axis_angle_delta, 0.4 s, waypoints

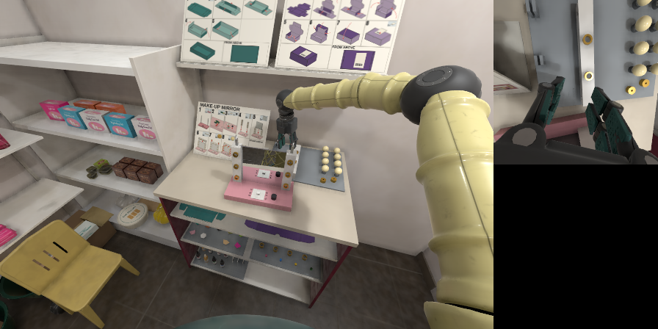R 941 -152 155, 5 -15 -99, -57 -81 9, 48. Base. Camera 136 4 677, 78 4 -63, 5 -100 0

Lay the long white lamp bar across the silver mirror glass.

position: 5.1 -6.4 -7.0; rotation: 0.38 0.20 0.91 21.8
base: 0.0 0.0 0.0
